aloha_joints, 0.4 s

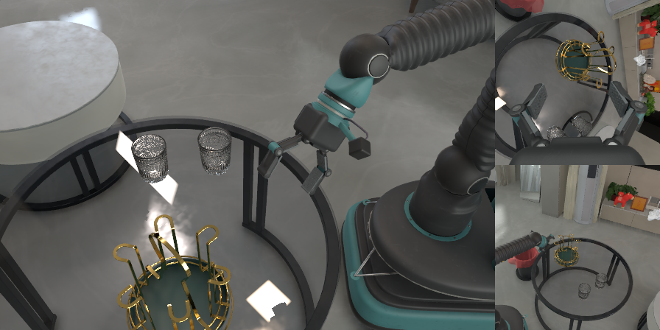R joints -24 -8 107 20 42 79, 509 257 289, 49 47 -74, 73 24 64, 96. Torso joints 52. Camera 562 736 855, 1 -68 -74, -100 -3 1
[-0.415, -0.141, 1.866, 0.354, 0.737, 1.376, 1.00, 0.052]

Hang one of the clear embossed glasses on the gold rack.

[-0.387, -0.102, 2.107, 0.523, 0.134, 1.666, 1.00, 0.052]
